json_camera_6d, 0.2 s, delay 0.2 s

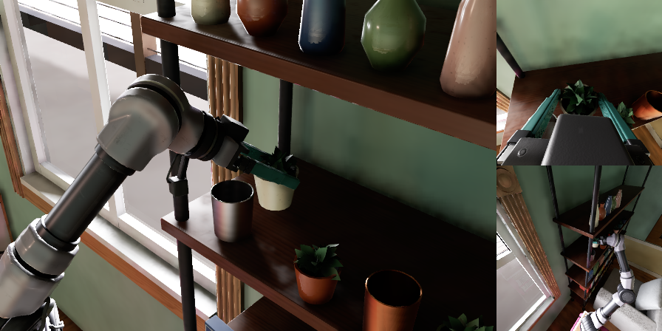R 47 6 896, 73 31 61, 45 45 -77, 73. Camera 2135, 0 -86 -50
{"arm": {"position": [0.047, 0.006, 0.896], "rotation": [0.511, -0.837, -0.194, 0.451, 0.453, -0.769], "gripper": 0.073}}

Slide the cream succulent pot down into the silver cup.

{"arm": {"position": [-0.017, -0.017, 0.932], "rotation": [0.460, -0.880, -0.122, 0.594, 0.407, -0.694], "gripper": 0.063}}
